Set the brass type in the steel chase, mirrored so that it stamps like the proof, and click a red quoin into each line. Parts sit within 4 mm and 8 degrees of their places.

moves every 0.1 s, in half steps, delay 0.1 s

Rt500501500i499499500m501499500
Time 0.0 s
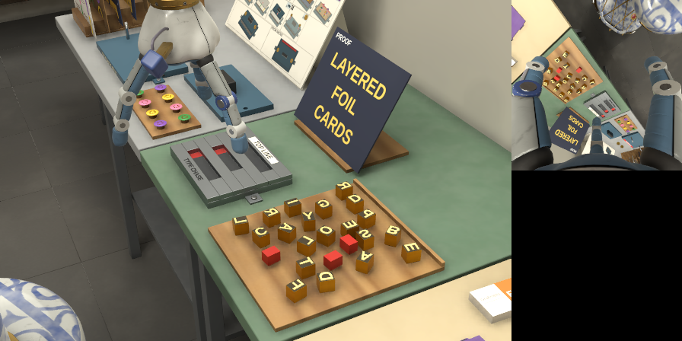C533 R476603436500600499423501564142t500418647i571541647m429541647e412526386

Rt500508500i491495501m509495501
Rt500526506i475486506m525486506
Rt500547506i468482505m532482505
Rt500548501i468482501m532482501
Rt500551490i475485498m525485498
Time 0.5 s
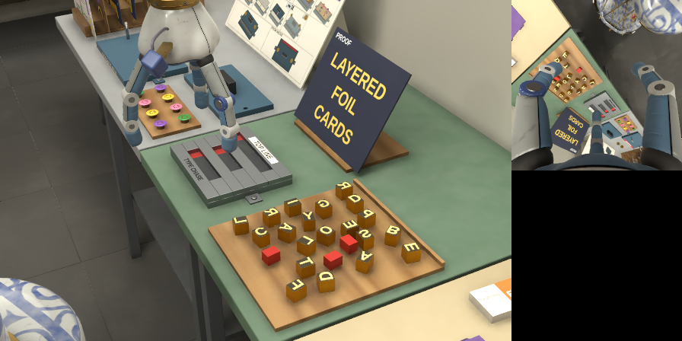C533 R476603436500600499423501564099t500444652i550529652m450529652e412526386

Rt500549477i482489495m518489495
Rt500543467
Rt500534460i494497497m506497497
Rt500520473
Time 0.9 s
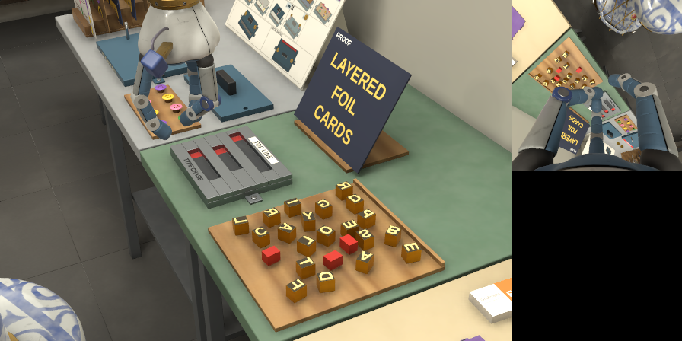C533 R476603436500600499423501564029t500515625i523513647m477513647e412526386

hold
Rt500502495
Rt500500497
hold
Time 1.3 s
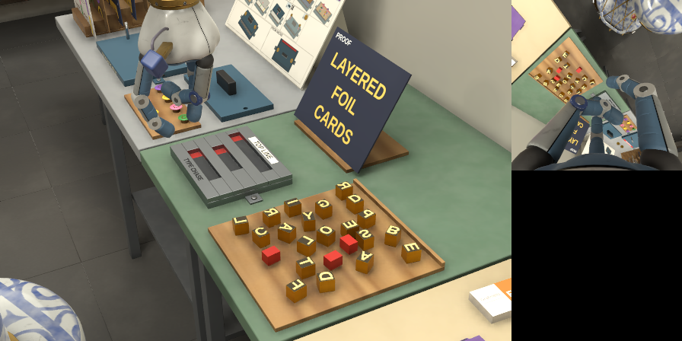C533 R476603436500600499423501564036t500529604i521513647m479513647e412526386

Rt500500498 B504504500
B512513500
B523524500
Rt500500501 B531533500
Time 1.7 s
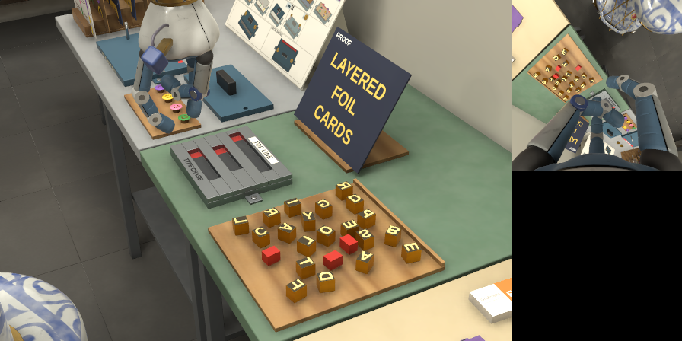C533 R475603440500600500423500564036t500529601i521513647m479513647e412526389

B533535499
B529531499
B520521500
B509509500
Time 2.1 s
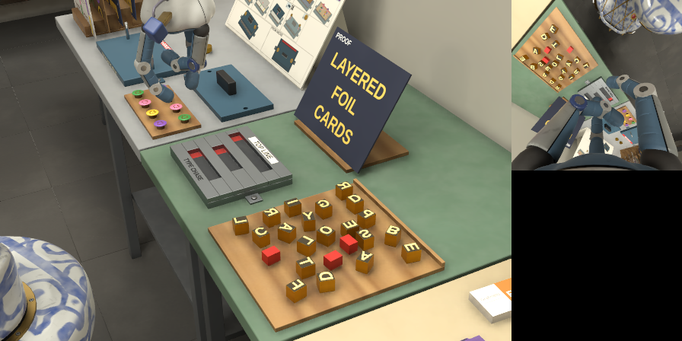C533 R473603460500600499423501564036t500529602i521513647m479513647e410526408

hold
hold
hold
hold
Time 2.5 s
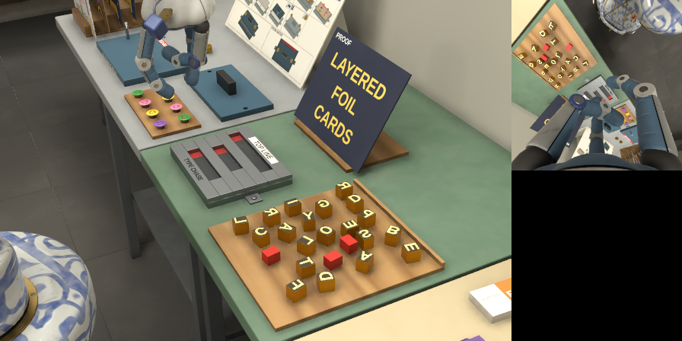C533 R473603461500600500423501564036t500529602i521513647m479513647e410526411

hold
hold
hold
R503510503500504500500
R508524503500508500500
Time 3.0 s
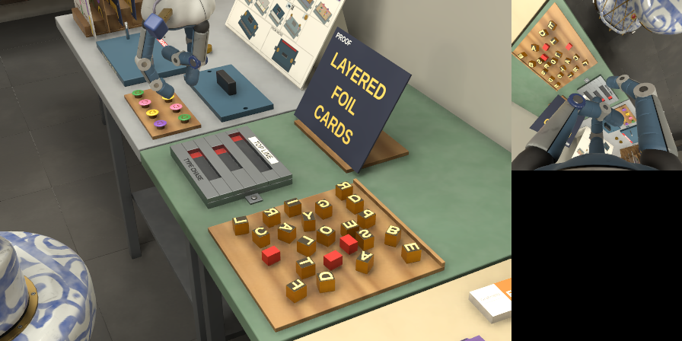C533 R473603461500600499423501564036t500529602i521513647m479513647e410526411

R516546508500514500500
R522566512500522500500
R528578517500526500500
R528580517502526499500
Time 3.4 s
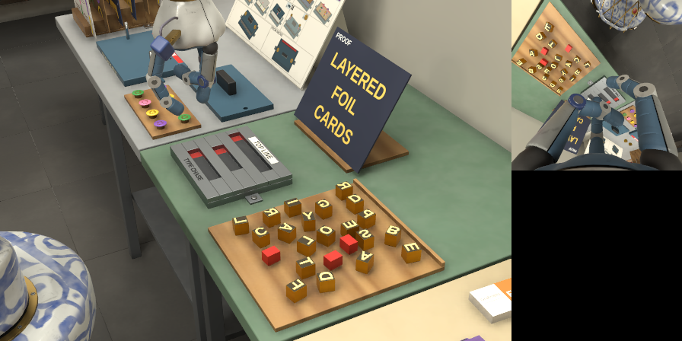C533 R476613463500600499431501572036t500529602i521513647m479513647e413527416

R530582516502528499500
R528582515502528499500
R528578515502526499500
R524570512501522497500
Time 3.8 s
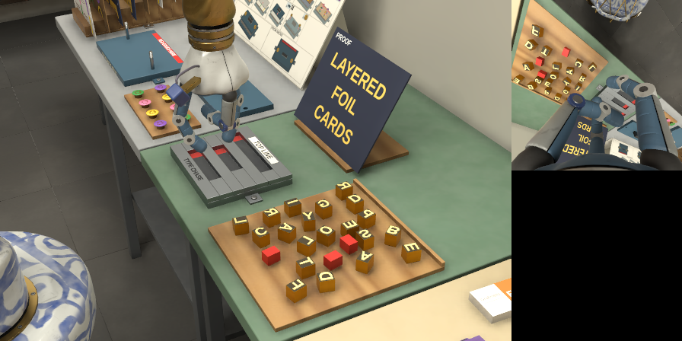C533 R482631466500600500447500585036t500529602i521513647m479513647e422530427

R516550508499518498500
R511528506500510500500
R505512502502504499500
hold
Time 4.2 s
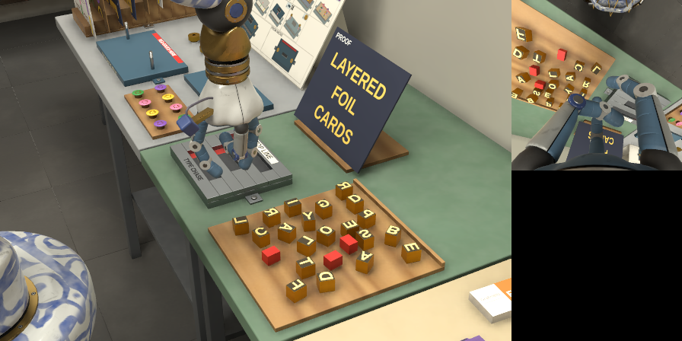C533 R486642468500600499458500591036t500529602i521513647m479513647e428533435

hold
hold
R504534498500510500500
R505566496500520500500
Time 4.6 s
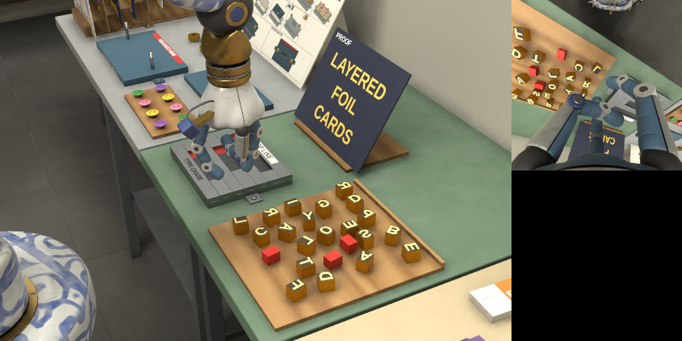C533 R486643468500600500459500591036t500529603i521513647m479513647e428533435

R507576495500522500500
R506568493500520500500
R502542495500512500500
hold
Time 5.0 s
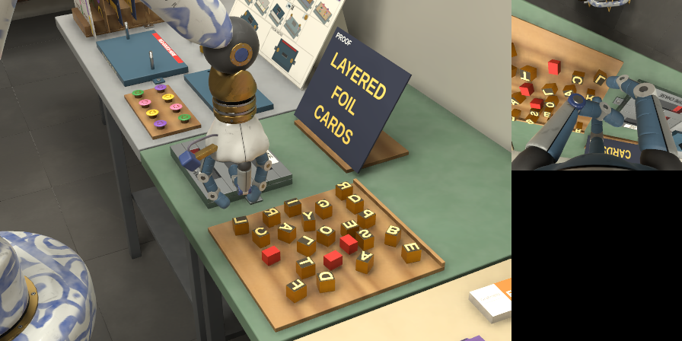C533 R488658467500600500473500596036t500529602i521513647m479513647e435538441

R500500500
hold
R500500500
R499508498
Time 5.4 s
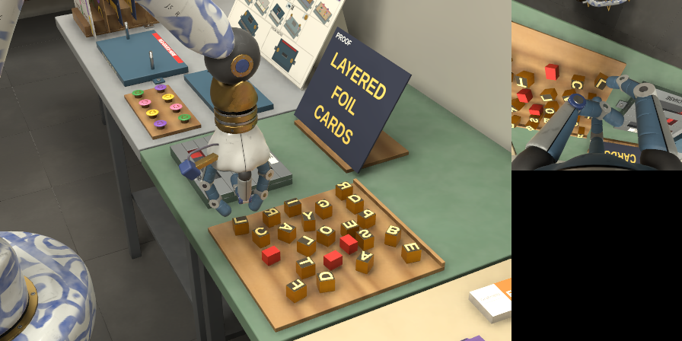C533 R488660467500600500475500597036t500528603i521513647m479513647e436539442

R499516498
R499520498
R499518498
R502514499
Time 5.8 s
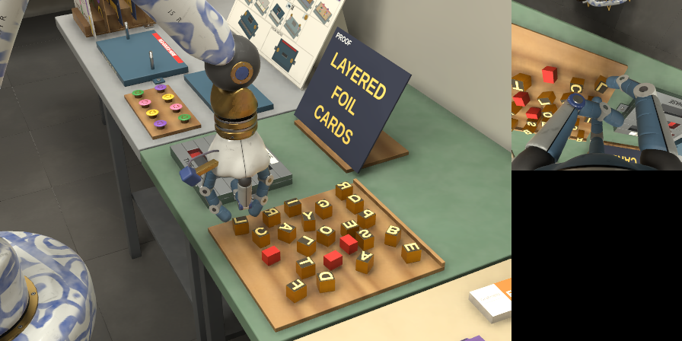C533 R488663467500600500474500597036t500529602i521513647m479513647e437540443

R502510499
R500504500500498500500
hold
hold
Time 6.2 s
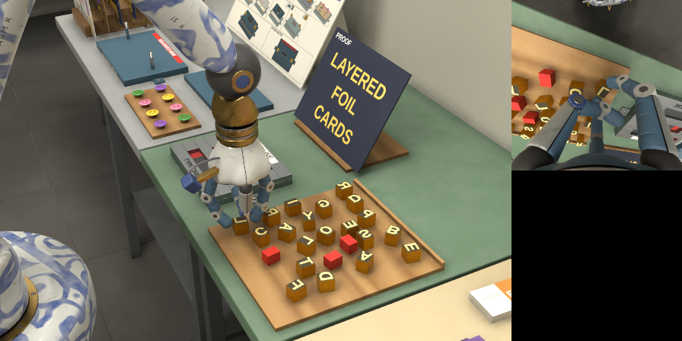C533 R488665467500600500474500597036t500529602i521513647m479513647e438541444

Ri495497500m505497500
hold
hold
hold
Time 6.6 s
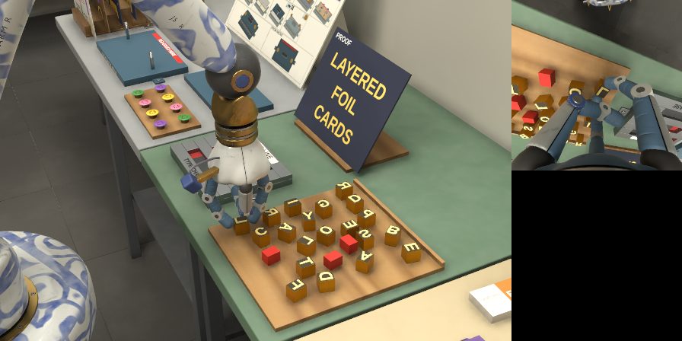C533 R488665467500600500474500596031t500529603i518510647m482510647e438541444

Ri496498499m503498499
Ri495497499m504498499
Ri494497499m505498499
Ri494498498m506498498
Ri494499497m507499498
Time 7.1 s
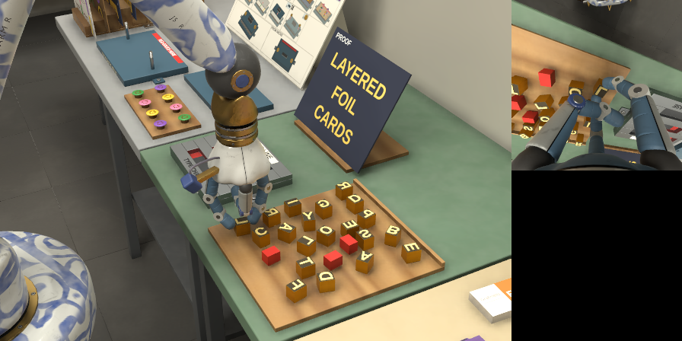C533 R488665467500600500474500596029t500529602i517508647m482509647e438541444

Ri494501497m508500497
hold
hold
R500484500
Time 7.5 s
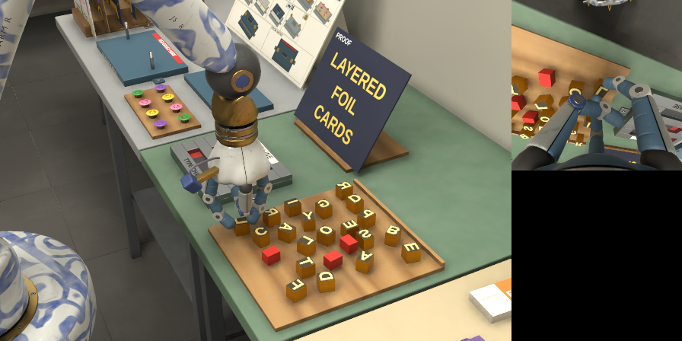C533 R488665467500600500474500596029t500529603i517509647m483509647e438541444

R500468500
R501460502
R500460506
R505470522500498500500
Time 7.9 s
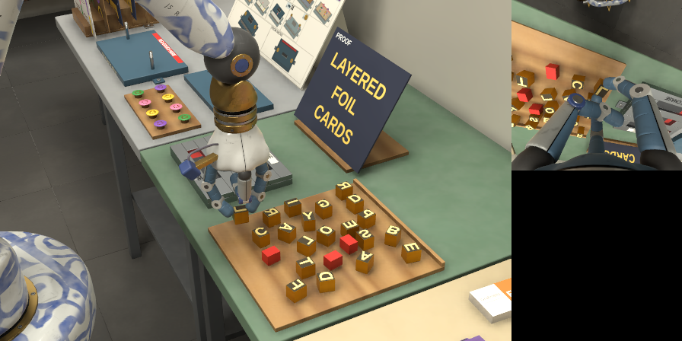C533 R488658467500600500474500596029t500529602i517510647m484509647e436539442

R508480542500494500500
R516490571500490500500e504520537
R521494593500488500500
R521500606500486500500
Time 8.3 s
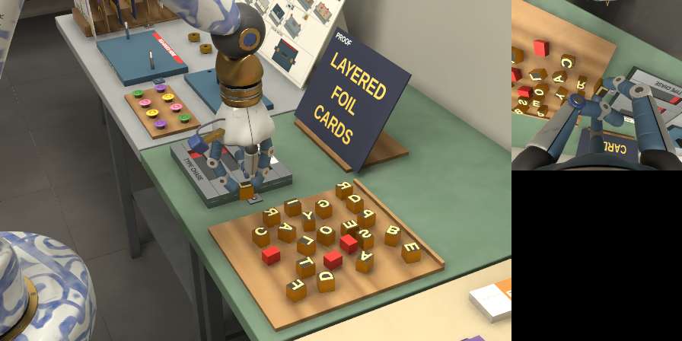C533 R490655479500600500468500595029t500529602i517510647m484509647e435540445

R521502606502486499500
R520506598502486499500
R518510586502488499500
R514510561502492499500
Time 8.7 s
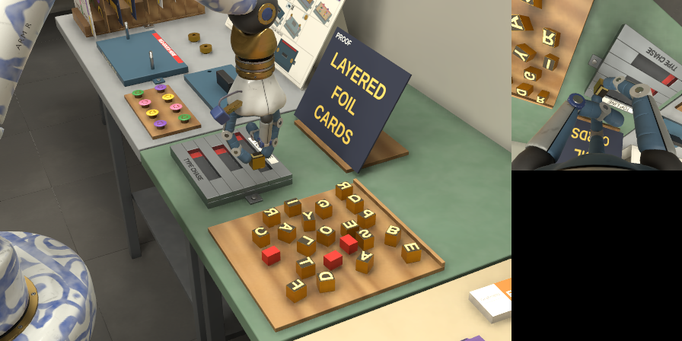C533 R495656500500600499459501591029t500529603i517510647m484509647e439549456

R509508537502494499500
R502504516
R502502504
hold
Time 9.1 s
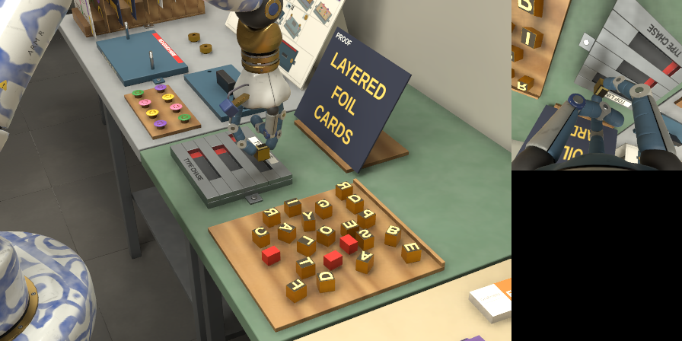C533 R496657508500600500456500590029t500529602i517510647m484509647e442555461

hold
R503500501500502500500
R505504502500504500500
R504508500
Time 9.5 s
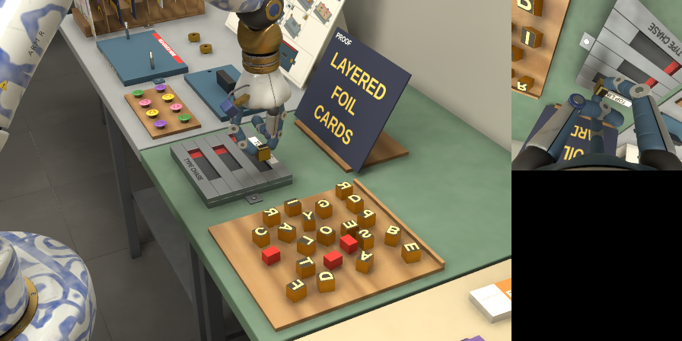C533 R497657508500600500457500590029t500528603i517510647m484509647e442555461

R502510499
R499514498
R501520497
R501520497
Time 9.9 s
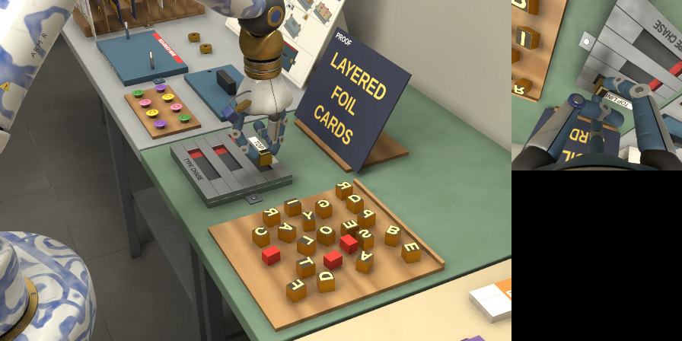C533 R497660508500600500457500590029t500529602i517510647m484509647e443556462

R501516497
R501512497
R501510497
hold
